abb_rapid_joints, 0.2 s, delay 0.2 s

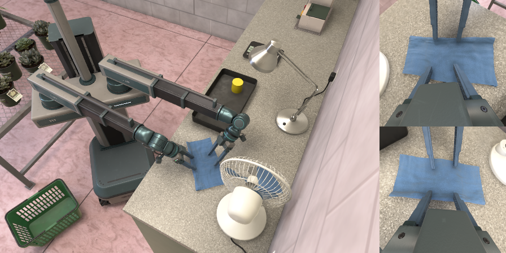R joints -42 120 144 22 -60 -49, 577 415 28, 15 57 -81, 99 -11 10, 55. L joints 44 140 147 33 -106 -124, 584 512 28, 16 -57 -81, -99 -12 -11, 55. Torso joints 642. Camera 1191 255 1225, -56 14 -82, 28 96 -3
T_ROB_R: MoveAbsJ [-42.3,120.0,144.2,22.0,-60.4,-49.2], vmax, fine, tool0;
T_ROB_R: g_MoveTo 54.9;
T_ROB_L: MoveAbsJ [43.9,140.0,147.2,32.8,-106.4,-123.9], vmax, fine, tool0;
T_ROB_L: g_MoveTo 55.0;
Set_torso [641.7];

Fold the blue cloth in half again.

T_ROB_R: MoveAbsJ [-41.6,136.6,160.7,23.1,-69.0,-50.3], vmax, fine, tool0;
T_ROB_L: MoveAbsJ [40.6,150.4,157.5,23.3,-109.9,-128.9], vmax, fine, tool0;
